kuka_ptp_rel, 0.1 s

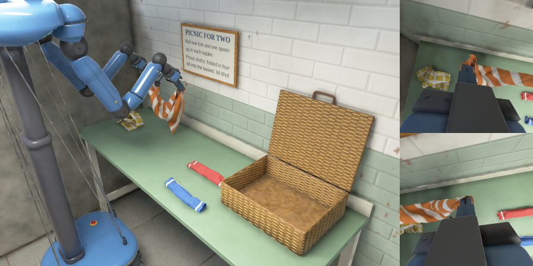R joints 1 19 116 0 -100 -1, 612 -228 1187, 57 -1 -82, 0 -100 1, 2. L joints -16 21 113 -9 -100 12, 614 102 1190, 57 0 -82, 0 -100 0, 2. Torso joints 840. Base. Camera -393 -1532 1772, 58 67 -47, 75 -67 -3

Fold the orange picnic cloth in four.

R: PTP_REL {A1 0.28, A2 0.01, A3 0.03, A4 0.16, A5 -0.04, A6 -0.20}
R: GRIP(3.2)
L: PTP_REL {A1 0.22, A2 -0.06, A3 0.02, A4 0.13, A5 0.06, A6 -0.15}
L: GRIP(3.1)
